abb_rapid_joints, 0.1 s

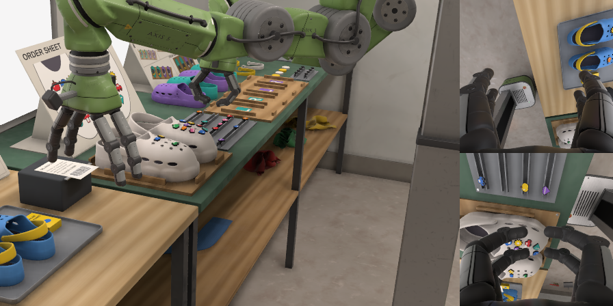R joints -7 -14 46 82 134 142 -53, 464 -106 123, 4 17 -98, -99 -13 -7, 21, tips 19 -19 130, 18 18 130, -18 19 130, -18 -18 130. L joints 50 15 69 23 128 138 -117, 414 594 227, 0 -1 -100, 97 -26 0, 126, tips 18 74 147, 18 -74 147, -18 -74 147, -18 74 147. Torso joints 788. Base. Camera -87 1448 626, 28 -89 -36, -95 -32 4
T_ROB_R: MoveAbsJ [-7.2,-13.6,45.8,82.1,134.4,142.2,-52.6], vmax, fine, tool0;
T_ROB_R: g_MoveTo 21.3;
T_ROB_R: Set_thumb [18.5,-19.0,130.2];
T_ROB_R: Set_index [18.4,18.4,130.3];
T_ROB_R: Set_middle [-18.4,18.8,130.5];
T_ROB_R: Set_ring [-18.4,-18.3,130.1];
T_ROB_L: MoveAbsJ [50.1,15.2,69.3,23.1,127.9,137.8,-117.5], vmax, fine, tool0;
T_ROB_L: g_MoveTo 126.1;
T_ROB_L: Set_thumb [18.4,74.0,146.6];
T_ROB_L: Set_index [18.4,-74.1,146.5];
T_ROB_L: Set_middle [-18.4,-74.1,146.5];
T_ROB_L: Set_ring [-18.4,74.1,146.5];
Set_torso [787.8];
Set_base [0.0,0.0,0.0];

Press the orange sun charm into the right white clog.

T_ROB_R: MoveAbsJ [0.5,-15.2,47.8,79.2,133.5,143.0,-63.6], vmax, fine, tool0;
T_ROB_R: g_MoveTo 21.5;
T_ROB_R: Set_thumb [18.5,-18.8,130.0];
T_ROB_R: Set_index [18.4,19.0,130.3];
T_ROB_R: Set_middle [-18.4,19.0,130.6];
T_ROB_R: Set_ring [-18.4,-18.0,130.0];
T_ROB_L: MoveAbsJ [50.0,15.3,69.2,23.2,128.0,137.7,-117.4], vmax, fine, tool0;
Set_base [-0.1,-0.1,0.0];
